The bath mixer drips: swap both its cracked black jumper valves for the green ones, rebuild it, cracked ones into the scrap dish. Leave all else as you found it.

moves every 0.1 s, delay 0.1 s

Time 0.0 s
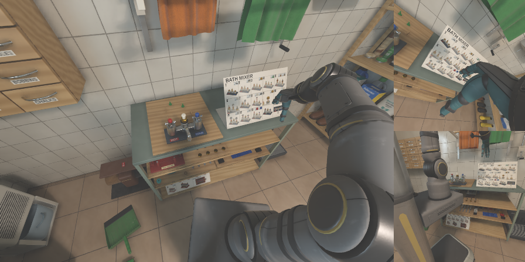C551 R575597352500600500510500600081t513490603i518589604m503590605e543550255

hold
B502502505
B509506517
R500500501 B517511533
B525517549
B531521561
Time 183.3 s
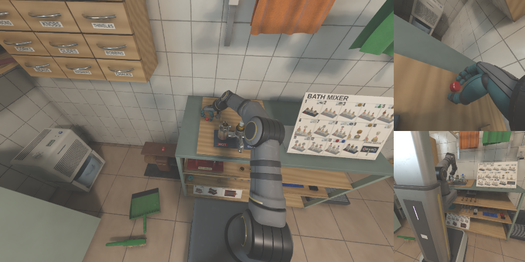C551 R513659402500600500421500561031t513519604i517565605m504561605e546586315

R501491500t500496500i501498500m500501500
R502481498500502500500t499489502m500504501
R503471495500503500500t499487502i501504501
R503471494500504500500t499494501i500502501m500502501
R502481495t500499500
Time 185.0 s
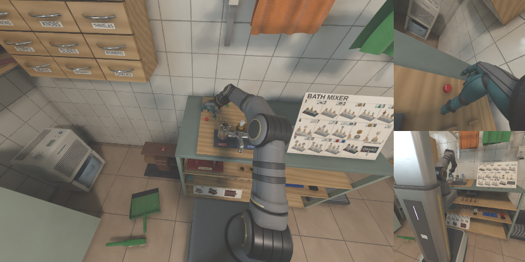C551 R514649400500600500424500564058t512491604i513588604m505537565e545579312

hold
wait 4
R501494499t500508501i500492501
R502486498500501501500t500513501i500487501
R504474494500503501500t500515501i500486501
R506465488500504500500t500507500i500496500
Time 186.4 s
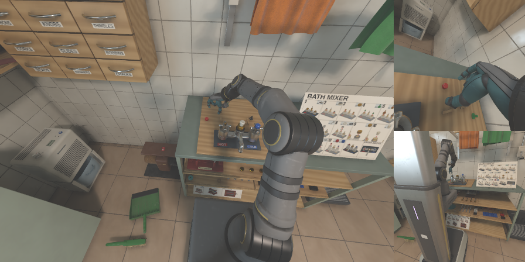C551 R521628388500600500430500572031t513509605i512569605m505537562e546564297

R525481448499506500500t500496500i500504500m500500501
R523493454499506500500
R519503463499505500500t500496500
R512511477i500502500
R506513488
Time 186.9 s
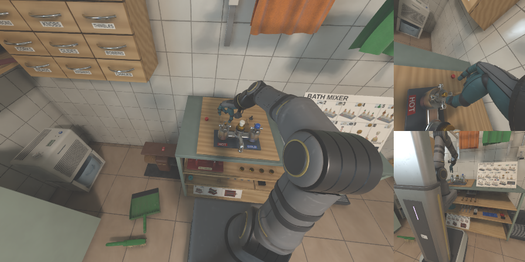C551 R530623368500600501438499578032t513509604i513570605m505537562e544552276

R503510496
hold
hold
R500500501500501500500
hold
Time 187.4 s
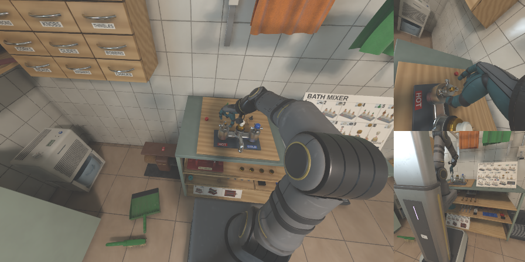C551 R531626365500600500438500578032t513508604i513571605m505537562e544552274

hold
hold
R500504500500499500500t500503500i500497500
R500509501500498500500t500505500i500495500
R500514501t500505500i500495500
R500515501500499500500t500505500i500495500
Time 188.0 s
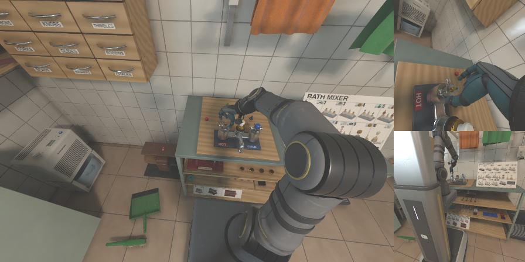C551 R531628366500600500438500578029t513511605i513568605m505537562e544552275

R500513500t500504500i500495500
R501510500t500504500i500495500
Rt500504500i500495500
Rt500504500i500495500
Rt500504500i500495500
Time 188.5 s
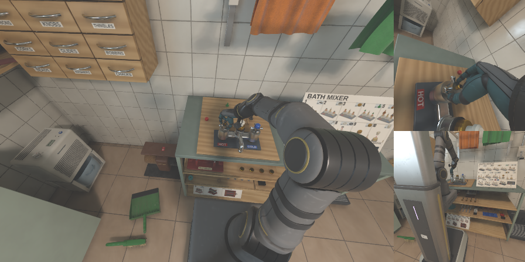C551 R531633366500600500437500578019t513517605i513561605m505537562e545553277

Rt500504500i500495500
Rt500504500i500495500
Rt500499500
Rt500505499i501494499m500500499
R500499500t501512497i502489496m500500497
R500493500t501517495i502486495
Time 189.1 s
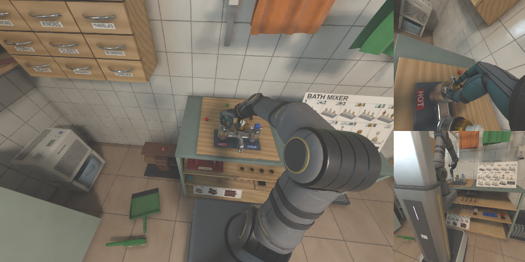C551 R531633366500600500437500578014t513519605i513555606m505537562e545553277

R500485501m500500497
R501472501t501511497i501491497m500500497
R502462503t500507499i500494499
R504459510500499500500t500509498i501493498m500500497
R507464520t500510498i501491498
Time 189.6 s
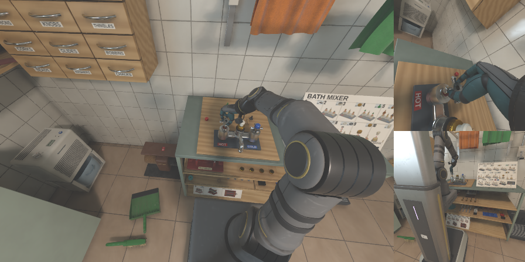C551 R531625366500600500437500578011t513521604i513554605m505537558e544552274

R512482534t500507499i501493498m500500498
R517501545500499500500t500508498i501492498m500500498
R519522551t501510498i502490497
R519534551t501512497i502489497m500501498
R517543547501499500500t501513497i502487496
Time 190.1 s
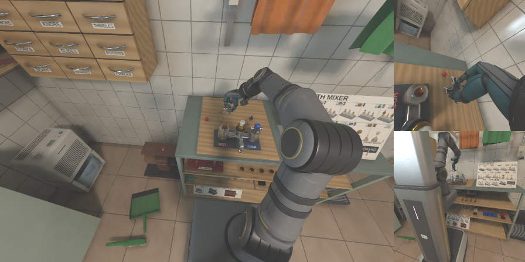C551 R537619381500600499436501576011t513522604i513554605m505537554e549557287

R515548543t501514496i502486495
R513550537501499500500t501515496i502485495
R511550531
R509547523
R506543517501499500500
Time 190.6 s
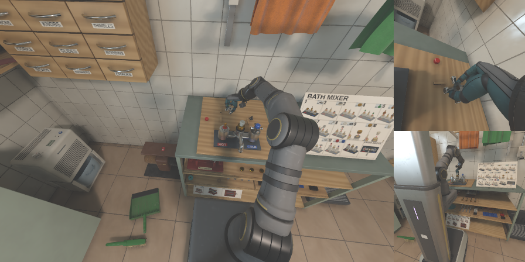C551 R543639399500600499434501576011t513522604i513554605m505538553e555574306

R504536510
R502529506
R501521502
R501515501
hold
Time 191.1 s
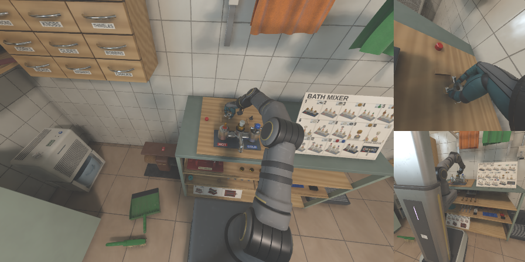C551 R545655404500600500434500575011t513522604i513554605m505538553e557585313

R500503500
hold
hold
hold
hold
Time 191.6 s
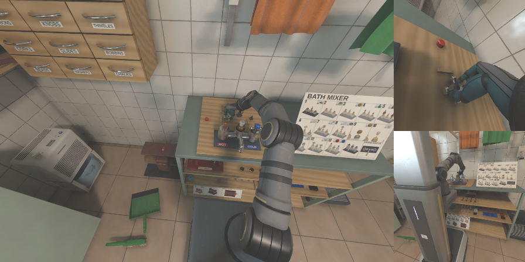C551 R545658404500600500434500575011t513522604i513554605m505538553e557586313

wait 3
Rt501508498i501493498
Rt499500500i500499500
Rt500499500i500501500
Rt500499500i500501500
Rt500498500i500502500
Rt500497500i500502500
Rt500492500i500509500m500499503
Rt500494500m500499506
Rm500499506
Rm500500505
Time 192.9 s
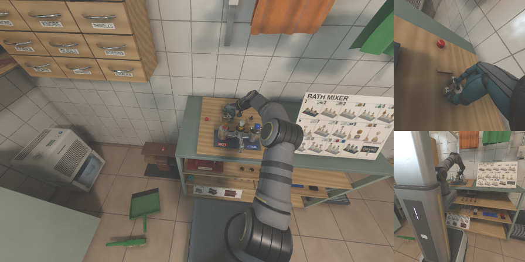C551 R545658404500600500434500575024t512514605i513564605m505537557e557586313

Ri500501500m500500504
hold
hold
hold
R500493499
R500485498
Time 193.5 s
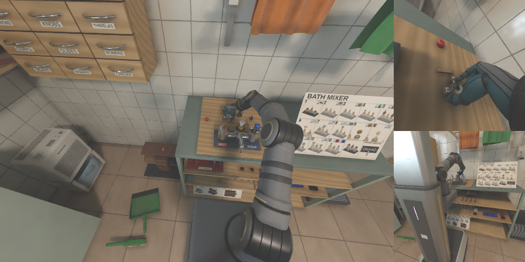C551 R545657404500600500434500575025t512513605i513565605m505536562e557586313

R498473493500499500500
R497467489500498500500
R497474490
R498486494
hold
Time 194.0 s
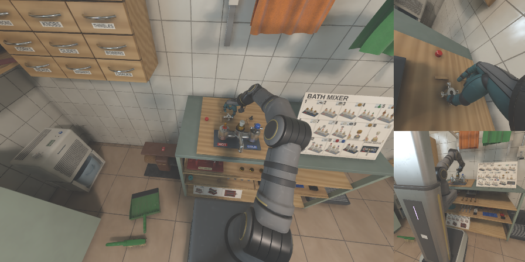C551 R544647401500600500433500574025t512513605i513565605m505536562e556579309

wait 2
Ri500502500m500500501
Rt500495501i501507501m499501510
Rt500486501i503515501m499508527
Rt500480499i504517500m498532539
Rt501482498i503514498m499550531
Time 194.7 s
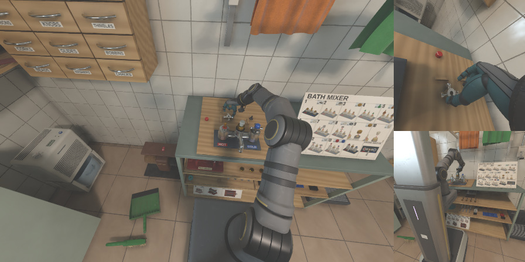C551 R544646401500600500433500574035t512507606i514573607m504537574e556578309

Ri503509498m499538516
Rm500522502
Rm500511499
Rm500507499
Ri500501500
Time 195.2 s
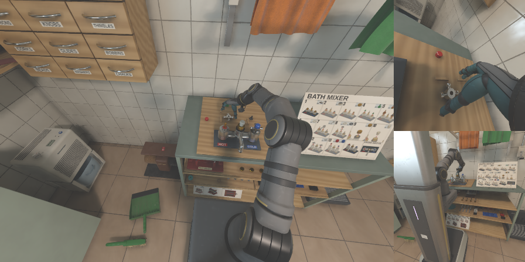C551 R544646401500600500433500574081t513490603i518588604m503586606e556578309

hold
R500496500t499509501i500495501m500495500
R500490499i500495501
R499480495500499500500i500496500m500495500
R496470487500498500500t500502500i500500499m500495500e494481487
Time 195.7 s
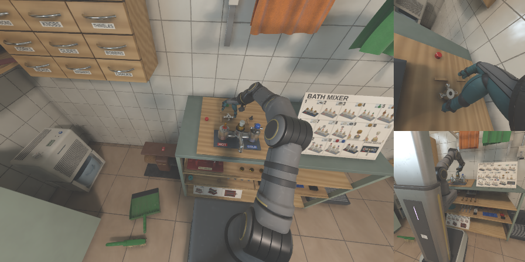C551 R543644401500600500433500574073t513497604i518581607m503585605e556578308

R492462477e492471478
R488458466500498500500i500503498e490463467
R485459456500498500500i500503498e490460459
R483464449499497500500i500503498e487461453
R481475445499497500500t500504501i500506499m500499500
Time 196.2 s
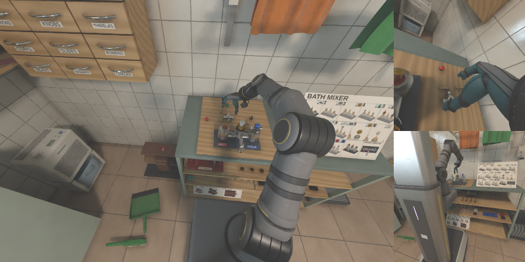C551 R539628388500600501430500572069t513498604i518579607m503581605e552565297

R481488445499497500500t500509501i500503499m500497500
R484504453t500499500i500502498m500499500
R489519466499498501500i500499499m500501500
R494527480499498501500i500499499
R497526491m500501500
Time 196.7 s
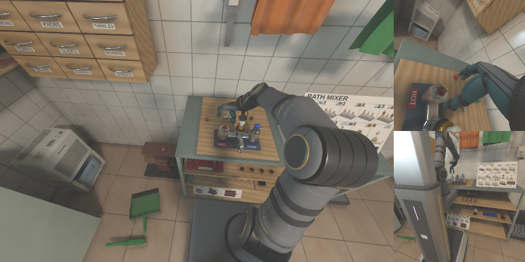C550 R532627367500600501428500569069t513499605i518581605m504580605e546553279

R499517497
R500508500
hold
hold
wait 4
R501506500
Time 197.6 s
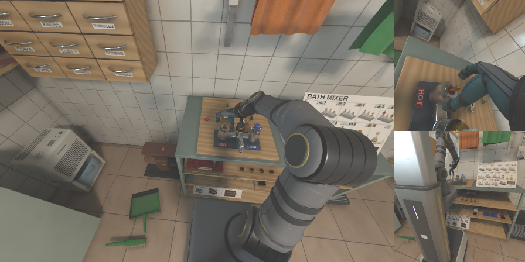C551 R531633366500600500427500569070t513498604i518581605m504581605e547554279

R501513500
R501518500
R501519500
R501516500
R501512500
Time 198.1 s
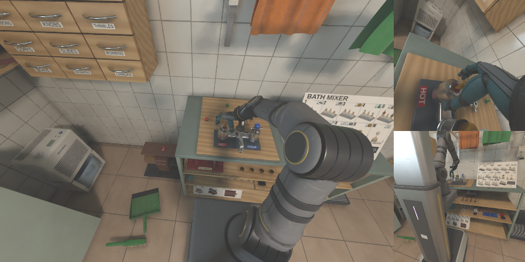C551 R531639366500600500427500569070t513498604i518581605m504581605e548555281

R501507500
hold
hold
hold
Rt500503500i500496500m500497500
R500499500500499500500t500508500i500491500m500492500
